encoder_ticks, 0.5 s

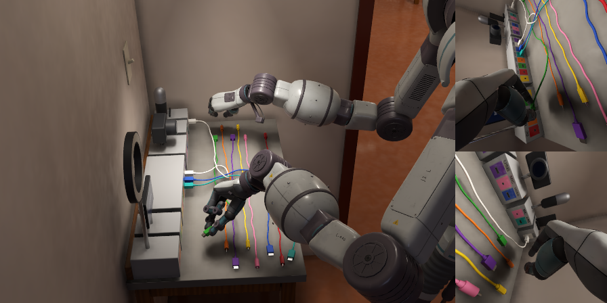R joints 19 13 -3 96 -15 -54 -15, 739 -375 77, 28 -59 -75, 95 25 17, 7, tips 21 39 153, 24 77 155, 9 54 93. L joints 44 50 -66 114 9 -63 7, 629 228 82, 41 54 -74, -68 72 15, 2, tips 18 -43 153, 24 -75 155, 9 -56 78. Torso joints 563. Base. Camera 327 1274 1084, 19 -80 -57, -98 -21 -4
2269,2195,2010,3145,1874,1438,1881,7,21,39,153,24,77,155,9,54,93,2553,2620,1300,3344,2148,1329,2124,2,18,-43,153,24,-75,155,9,-56,78,563,0,0,2048

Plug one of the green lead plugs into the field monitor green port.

2269,2194,2010,3145,1873,1438,1881,7,21,38,153,24,77,155,9,54,92,2503,2672,1303,3315,2019,1626,2095,0,22,-58,149,26,-61,151,9,-56,78,563,0,0,2048
